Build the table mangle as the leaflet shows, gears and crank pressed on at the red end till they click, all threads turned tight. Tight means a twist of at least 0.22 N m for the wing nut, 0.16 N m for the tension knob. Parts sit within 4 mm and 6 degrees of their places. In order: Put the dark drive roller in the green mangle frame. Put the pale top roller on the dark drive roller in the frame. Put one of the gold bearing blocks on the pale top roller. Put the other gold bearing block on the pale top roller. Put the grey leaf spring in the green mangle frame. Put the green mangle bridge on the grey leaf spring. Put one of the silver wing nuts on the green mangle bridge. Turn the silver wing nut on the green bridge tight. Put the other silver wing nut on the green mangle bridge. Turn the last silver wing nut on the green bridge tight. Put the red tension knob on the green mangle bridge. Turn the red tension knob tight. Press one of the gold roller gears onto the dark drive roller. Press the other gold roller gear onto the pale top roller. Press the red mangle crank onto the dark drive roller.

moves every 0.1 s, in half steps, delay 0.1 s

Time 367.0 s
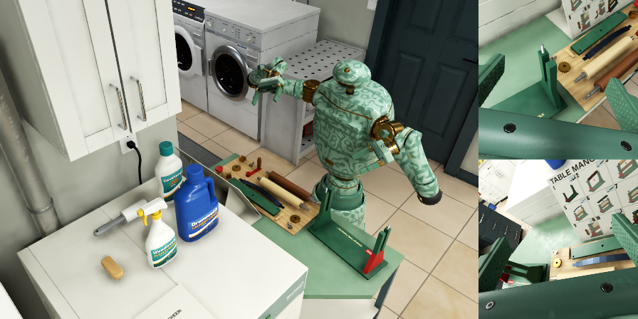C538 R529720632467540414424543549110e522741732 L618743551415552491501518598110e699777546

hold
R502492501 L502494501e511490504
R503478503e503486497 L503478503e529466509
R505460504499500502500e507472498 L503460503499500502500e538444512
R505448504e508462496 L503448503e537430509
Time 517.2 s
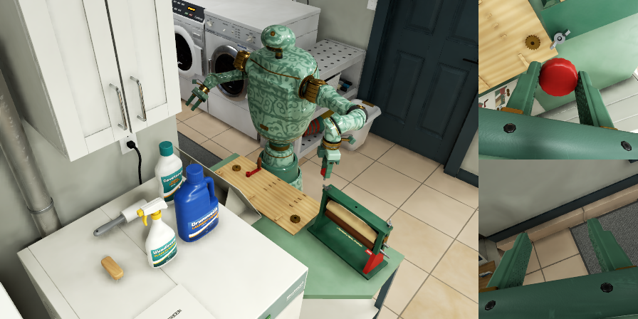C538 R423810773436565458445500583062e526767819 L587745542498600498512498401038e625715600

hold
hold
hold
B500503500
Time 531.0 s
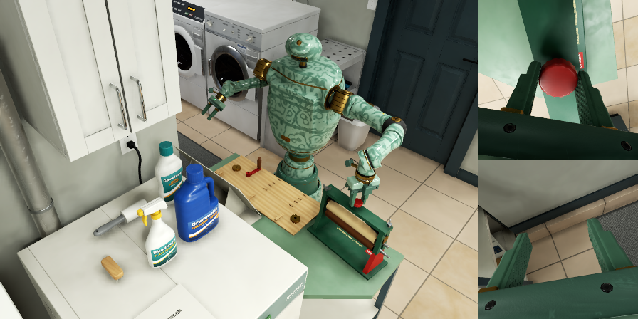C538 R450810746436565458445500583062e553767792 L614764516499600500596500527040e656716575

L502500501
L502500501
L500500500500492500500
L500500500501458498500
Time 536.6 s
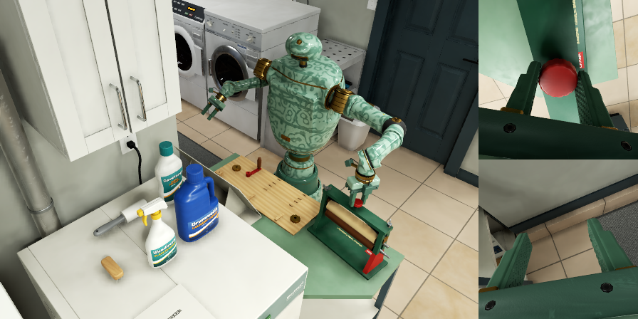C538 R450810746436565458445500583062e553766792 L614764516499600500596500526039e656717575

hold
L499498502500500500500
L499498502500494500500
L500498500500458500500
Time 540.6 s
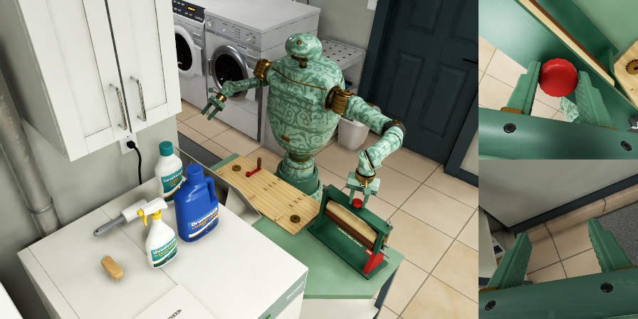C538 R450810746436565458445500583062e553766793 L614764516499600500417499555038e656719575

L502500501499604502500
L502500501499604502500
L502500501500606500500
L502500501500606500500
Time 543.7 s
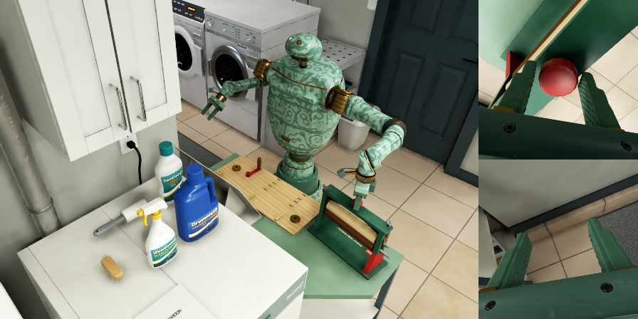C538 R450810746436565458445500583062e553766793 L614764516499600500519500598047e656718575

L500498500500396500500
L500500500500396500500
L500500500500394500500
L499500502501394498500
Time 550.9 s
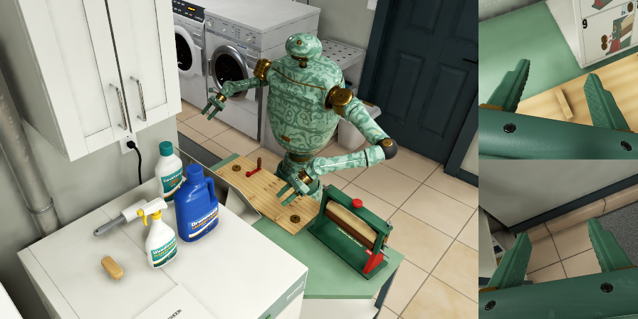C538 R450810746436565458445500583062e553766793 L546797553427562470475517595060e655741576

L522520505503492509500
L522518505503492509500e523526520
L520518504503492509500e528546530
L529522501506490508500e536554540
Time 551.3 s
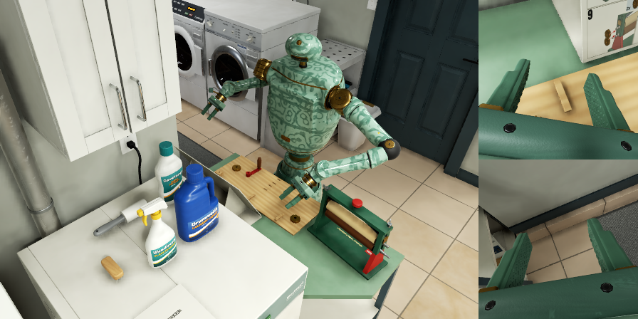C538 R450810746436565458445500583062e553766793 L550801554425558467469513594060e660747580

L545520497508486509500e545548550
L559522497510484509500e552536556
L561524498510484507500e549530557
L555528498508484507500e540526552
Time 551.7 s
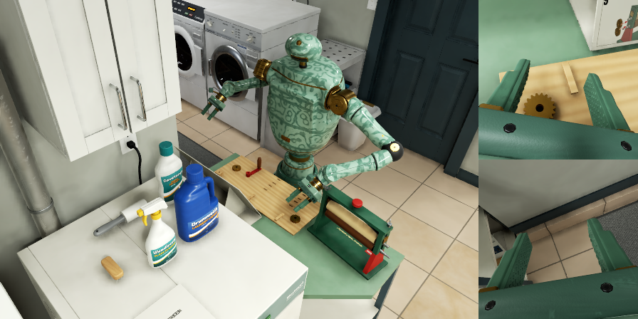C538 R450810746436565458445500583062e553766793 L559805554425556464461506592060e667753588

L545530497505488504500e529526542
L526526498503492503500
L509518499
L500508500
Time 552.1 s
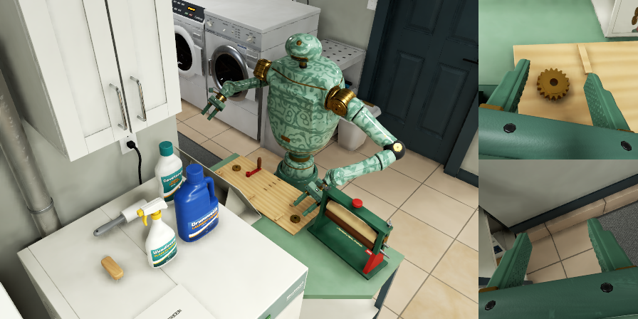C538 R450810746436565458445500583062e553766793 L567810553426555461454501589060e673759597

hold
hold
L500500500
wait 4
L496506499
L492516498e489522507
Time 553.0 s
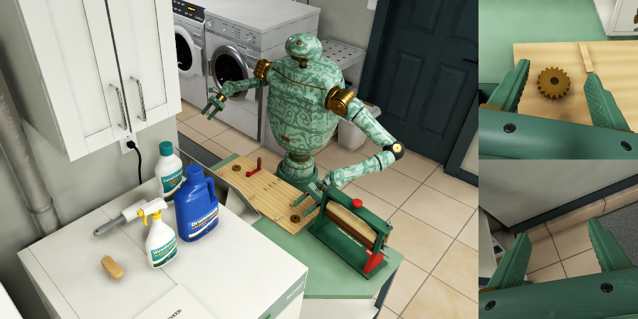C538 R450810746436565458445500583062e553766793 L567811553426555461454501589060e673759597

L489526496e485536514
L489534496e482542517
L487536494e480544517
L489532495e481538515
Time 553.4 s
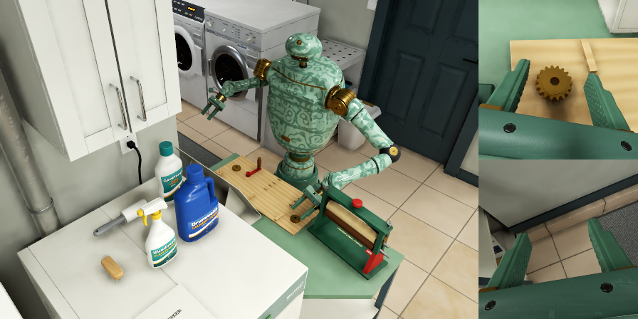C538 R450810746436565458445500583062e553766793 L565816552426555461454501589060e670765600

L493524496e486528512
L496516499e491520510
Le494512506
L498502499
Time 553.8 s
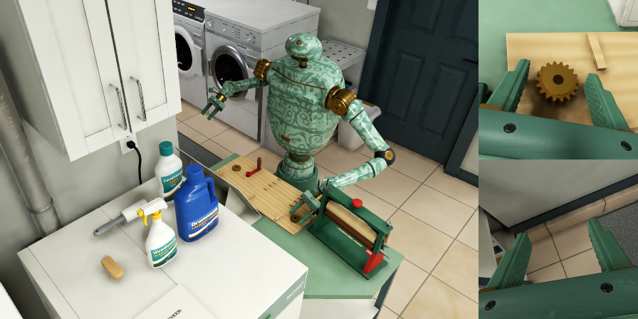C538 R450810746436565458445500583062e553766793 L563822551426555461454501589060e667772602

hold
hold
L500500500500500500460
L500500500500500500460
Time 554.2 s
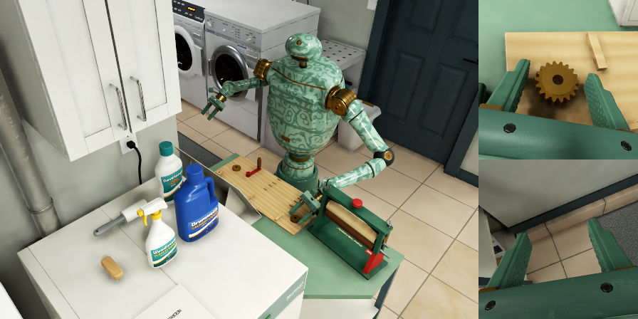C538 R450810746436565458445500583062e553766793 L563822551426555461454501589059e667772603

L502498501500500500460
L502498501500500500490
L500498500500500500490
L500490500500500500490
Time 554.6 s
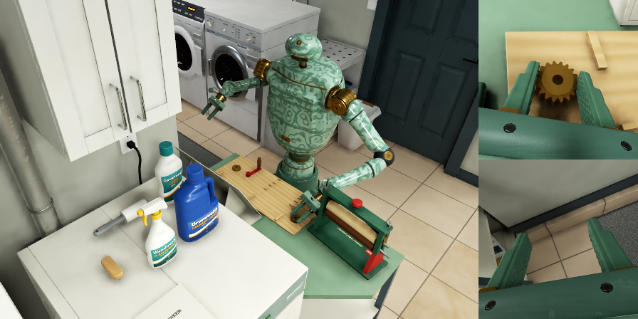C538 R450810746436565458445500583062e553766793 L563822551426555461453501589041e667772603

L502482501e503498503
L508470507e512496510
L516458515502500501500e524486512
L537454530506498502500e542476526
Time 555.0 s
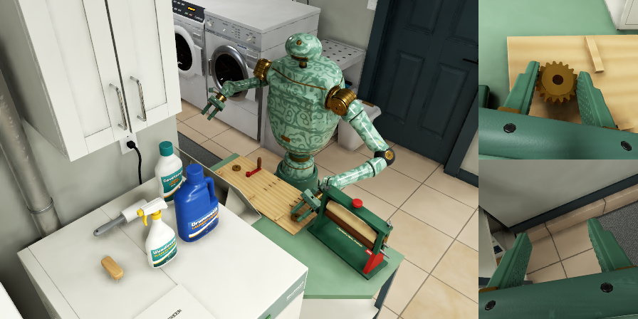C538 R450810746436565458445500583062e553766793 L564819552426555461454500589041e668772603

L558456543511496504500e558464541
L583468555519492506500e575446557
L601480561527488508500e580424560
L603490553534486511500e569406547
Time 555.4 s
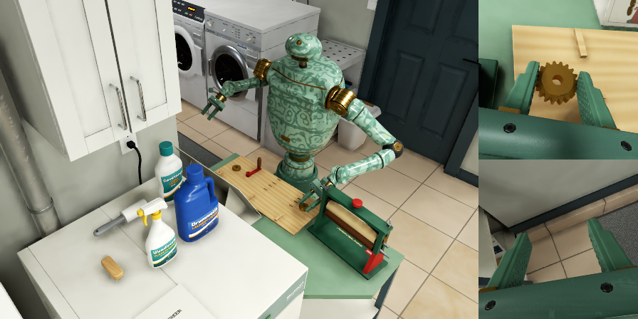C538 R450810746436565458445500583062e553766793 L578810562426557464450490586041e684760615

L595496538542484513500e555402532
L579500516545482512500e532418512
L561502498541482511500e518458516
L539500489531486509500e508496521
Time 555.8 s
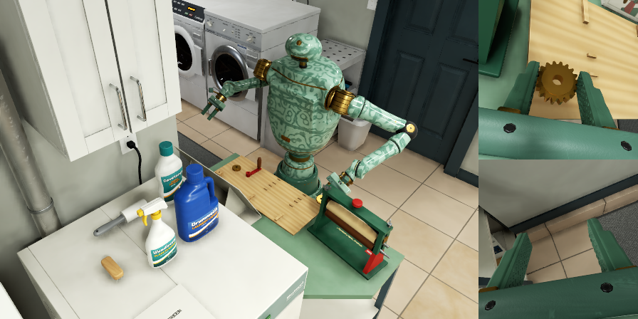C538 R450810746436565458445500583062e553766793 L596809568425560473443462573041e692744619

L521498488520490508500e503512518
L507498490511496504500e500510506
hold
hold
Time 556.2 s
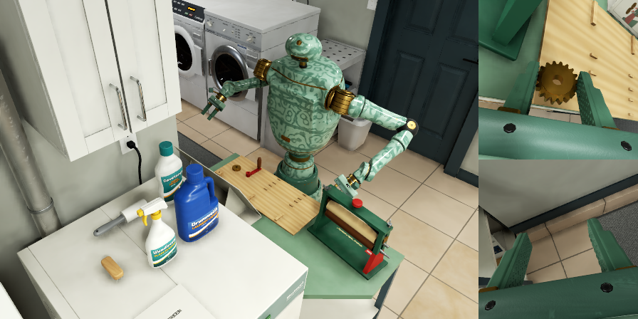C538 R450810746436565458445500583062e553766793 L600809566424560477441450564041e693746622

hold
hold
B500503500
B500510500
B500518500
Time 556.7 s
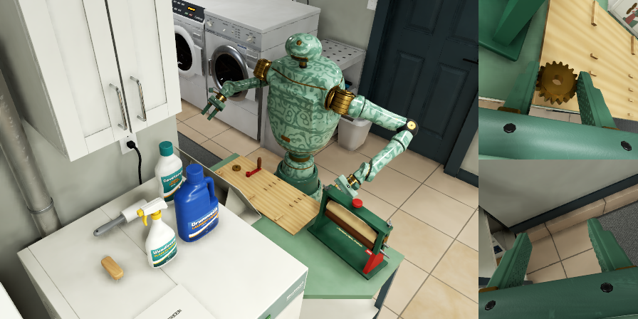C538 R450810746436565458445500583062e553766792 L600809566424561477441451564041e693746621

B500525500
L503500499 B500531500
B500538499
B500543499
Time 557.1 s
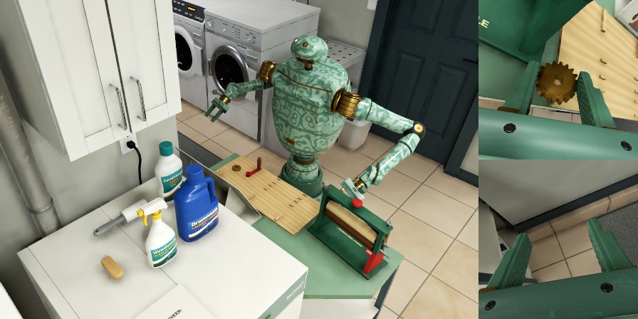C538 R457810739436565458445500583062e560766786 L607809559424561477441451564041e700746615

B500547500
B500551500
B500553500
B500554500
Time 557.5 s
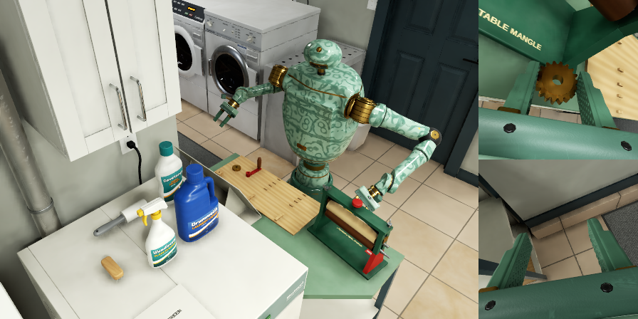C538 R473810724436565458445500583062e578766768 L623809544424561477441451564041e718746597

B500553500
B500552499
B500549499
B500545500
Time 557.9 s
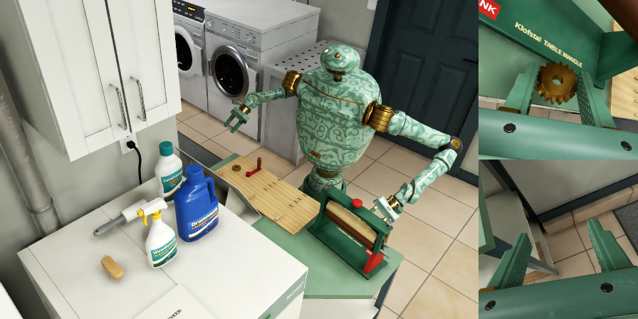C538 R489810709436565458445500583062e594766753 L639809529424561477441450564041e733746582

L499498502 B500540500
B500535500
B500528500
B500520500
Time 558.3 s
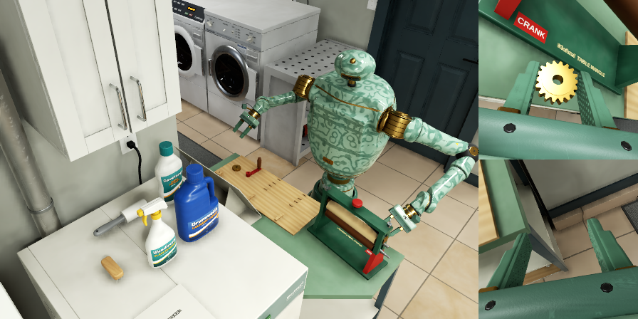C538 R499810699436565458445500584062e602766745 L649809518424560477441450564041e741746574

B500513500
hold
hold
hold
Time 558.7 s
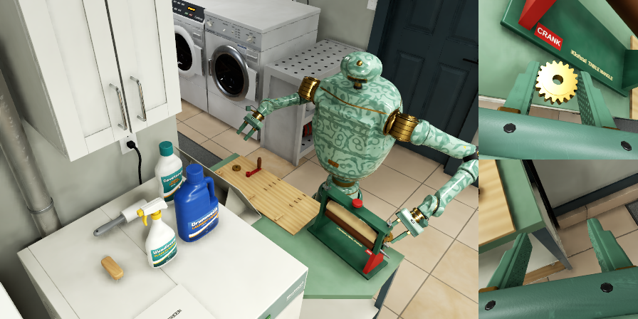C538 R503810694436565458445500584062e607766741 L653809514424560477441450564041e746746569

hold
hold
L506498495506498502500
L511494493513494504500e498516512
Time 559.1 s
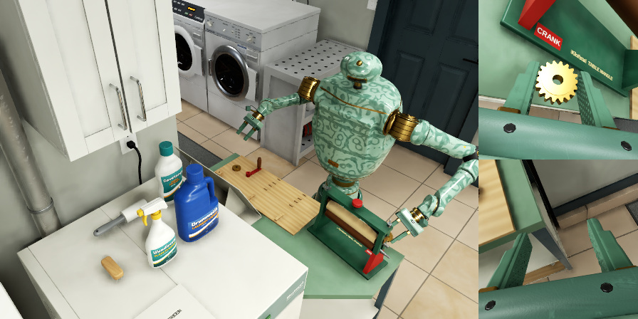C538 R503810695436565458445500583062e607766741 L653809514424561477441450564041e746746570

L519490485525490508500e496530520
L526488477534486511500e493538521
L528484465545482512500e486542506
L525482453552480514500e483528480
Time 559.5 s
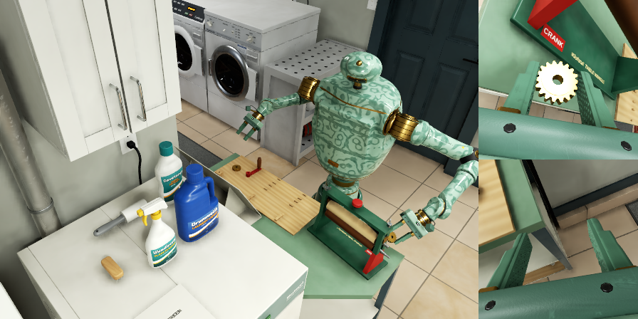C538 R503810695436565458445500583062e607766741 L658807511422560483440435547041e744753573

L513480439554478515500
L498480424554478515500
L480480408552480514500
L468482400550480513500
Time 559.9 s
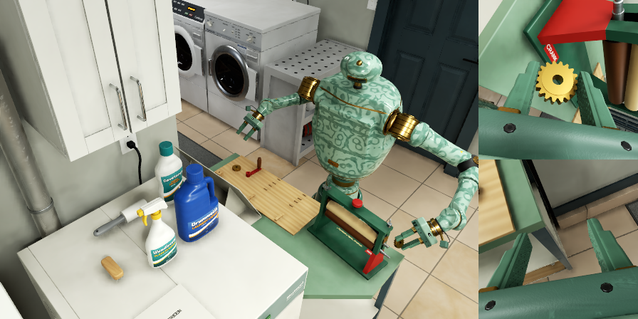C538 R503810695436565458445500583062e607766741 L659803497417555494444417509041e738753558

L462482407541482511500
L462484419533484508500
L464488434529486507500
L465490449524488505500
